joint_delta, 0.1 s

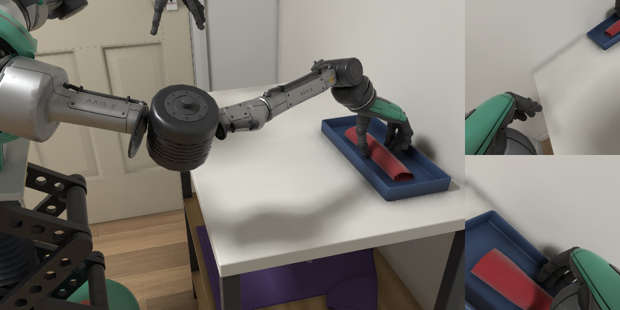R joints 82 24 -64 52 48 -54 26, 768 -196 27, 9 0 -100, 100 4 9, 44, tips 15 18 124, 21 77 125, 4 76 125, -12 77 122, -28 79 109. L joints 81 67 -43 133 70 -97 56, 450 211 218, 0 0 -100, -100 0 0, 96, tips 15 12 123, 21 -106 124, 4 -106 125, -12 -107 122, -28 -104 102. Torso joints 180. Base. Camera 229 -871 490, 27 82 -50, 94 -33 -3

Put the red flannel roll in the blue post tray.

R512503506509504481498501t500500501i500500500m500500500r500500500l500500500 L500501500500500500500500 B500500500
